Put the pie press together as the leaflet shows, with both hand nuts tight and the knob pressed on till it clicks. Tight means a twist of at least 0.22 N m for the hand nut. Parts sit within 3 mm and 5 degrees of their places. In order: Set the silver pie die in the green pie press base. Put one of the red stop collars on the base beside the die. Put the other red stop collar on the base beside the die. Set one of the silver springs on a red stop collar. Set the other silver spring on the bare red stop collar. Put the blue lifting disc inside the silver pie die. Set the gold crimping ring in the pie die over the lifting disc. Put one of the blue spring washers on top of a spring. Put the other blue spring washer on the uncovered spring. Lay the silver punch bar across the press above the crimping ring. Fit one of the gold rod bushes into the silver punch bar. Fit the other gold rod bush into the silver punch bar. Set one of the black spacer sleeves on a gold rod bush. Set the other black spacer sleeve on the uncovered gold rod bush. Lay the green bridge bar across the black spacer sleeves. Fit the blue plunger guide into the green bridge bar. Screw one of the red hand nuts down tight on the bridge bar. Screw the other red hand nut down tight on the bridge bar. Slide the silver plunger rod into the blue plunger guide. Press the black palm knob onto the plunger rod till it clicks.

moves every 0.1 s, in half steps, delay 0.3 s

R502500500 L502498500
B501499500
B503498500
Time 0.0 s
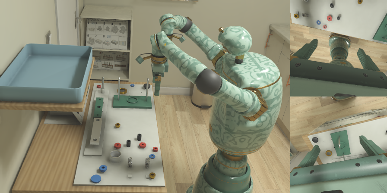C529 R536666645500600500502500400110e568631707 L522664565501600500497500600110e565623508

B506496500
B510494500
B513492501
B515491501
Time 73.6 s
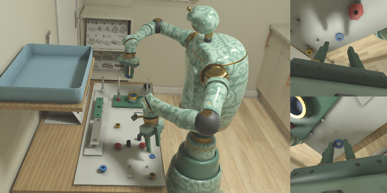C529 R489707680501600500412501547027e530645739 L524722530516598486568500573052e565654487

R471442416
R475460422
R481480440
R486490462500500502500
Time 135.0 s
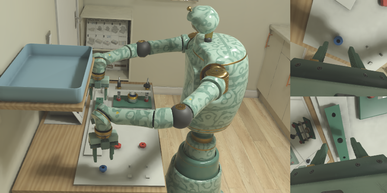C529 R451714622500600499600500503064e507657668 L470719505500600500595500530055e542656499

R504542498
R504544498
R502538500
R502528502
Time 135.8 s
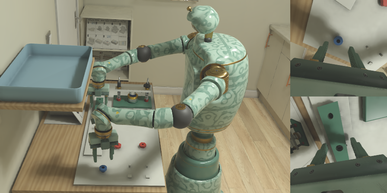C529 R452726621501600499600499503064e509663666 L470719505500600500595500530055e542656499

R500498500500500500466
hold
hold
hold
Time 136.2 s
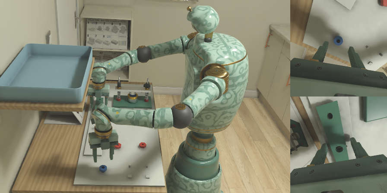C529 R452727621501600499600499503063e509664665 L470719505500600500595500530055e542656499

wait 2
R502486500
R502472500500498500500
R508446504500486500500
R518422508500472500500
R532408516498454500500
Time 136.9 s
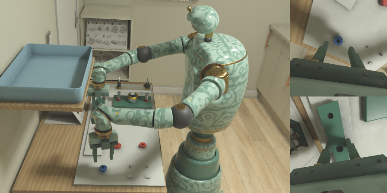C529 R452727621501600500600499503040e509664665 L470719505500600500595500530055e542656499

R546404520498436500500
R554402523500426500500e493448572
R558404525500424500500
R566414529500420498500
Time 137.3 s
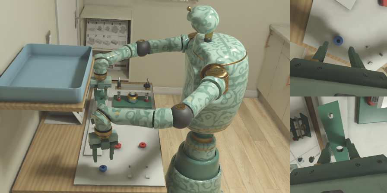C529 R455713623501600500598499522040e506656674 L470719505500600500595500530055e542656499

R576426533500416498500
R588446537500416500500
R598462541500418500500
R594482541500426498500
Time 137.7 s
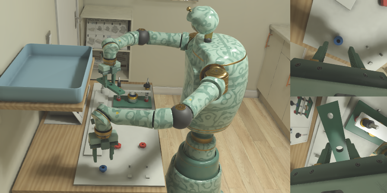C529 R467694628500600499571500570040e506645689 L470719505500600500595500530055e542656499

R586492537500436498500
R564496527500454498500
R542496516502472498500
R520498506502486498500
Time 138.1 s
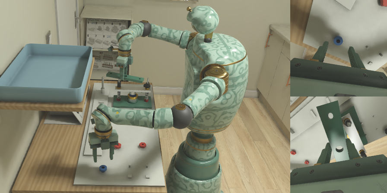C529 R485686635500600499521501598040e509639704 L470719505500600500595500530055e542656499

R508498502
hold
hold
R502498512
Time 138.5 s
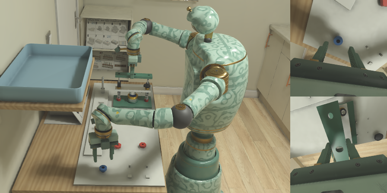C529 R495686639500600500498500600040e511638710 L470719505500600500595500530055e542656499

R502500522
R502506534
R502512538500500498500
R502516526
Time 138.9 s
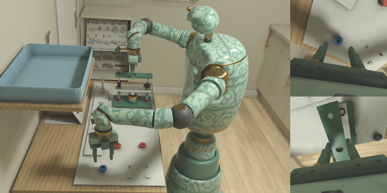C529 R495686641501600500498500600040e511638710 L470719505500600500595500530055e542656499

R502520510
R502520500
R500518498
R502516500
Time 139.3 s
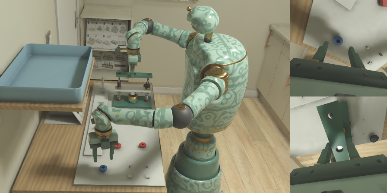C529 R495689647501600500497500600040e514640716 L470719505500600500595500530055e542656499

R502518500
R502518500
R502516500
R502514500
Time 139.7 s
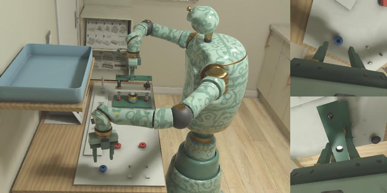C529 R495694647501600500498500600040e513642716 L470719505500600500595500530055e542656499

R502520500500500500516
hold
hold
hold
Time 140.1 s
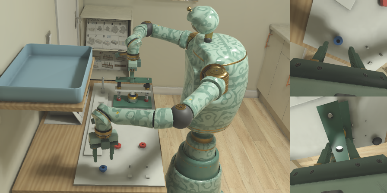C529 R495697647501600500497500600043e513644717 L470719505500600500595500530055e542656499

R502500500
hold
hold
hold
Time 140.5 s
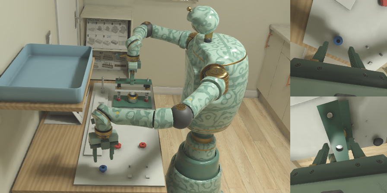C529 R495698647501600500497500600056e513645717 L470719505500600500595500530055e542656499

R502486500 L502506500
R500470506500498500500 L500516500
R494456526500488500500 L500532500500502500500
R487450550500476500486 L500542500
R483452578500462500500 L502542500
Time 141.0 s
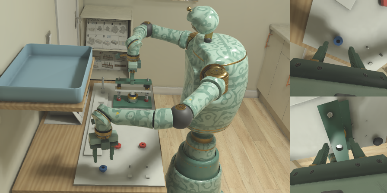C529 R495697647501600500497500600056e513645717 L470720505500600500595500530055e542656499

R479458596500452500500 L502534500
R475470608500446500500 L502526500
R473480612500444500500 L500516502500500500466
R475500614502442500500 L500506500
